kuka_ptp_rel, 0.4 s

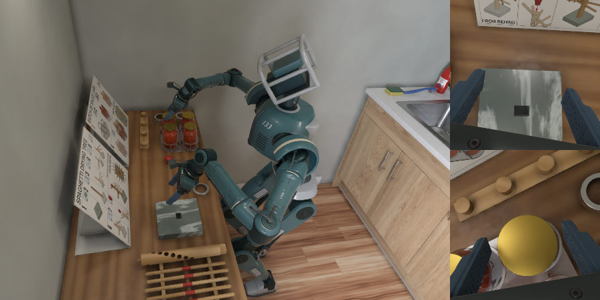R joints 52 75 -48 118 -123 78 53, 488 -377 138, 54 -12 -83, -22 -98 1, 78. L joints 74 57 -63 121 -117 85 52, 499 223 186, 55 -7 -83, -11 -99 1, 85. Torso joints 324. Base. Camera 535 1086 1082, -19 -76 -62, -98 16 10

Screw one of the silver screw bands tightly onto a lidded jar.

R: PTP_REL {A1 5.01, A2 1.45, A3 1.73, A4 -3.95, A5 9.12, A6 7.28, A7 -17.96}
R: GRIP(78.4)
L: PTP_REL {A1 0.03, A2 -0.05, A3 -0.01, A4 0.00, A5 -0.01, A6 0.05, A7 0.03}
